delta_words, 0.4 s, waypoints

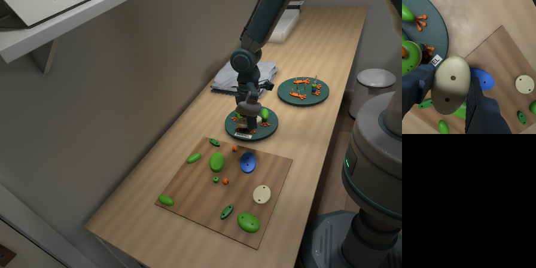R 69 601 685, 0 100 -7, 4 -7 -100, 50. Base. Camera 748, -12 66 74, 98 18 0

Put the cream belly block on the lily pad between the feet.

R right 94 up 2 away 116 tipaway 1 cw 9 close 6 B500500500
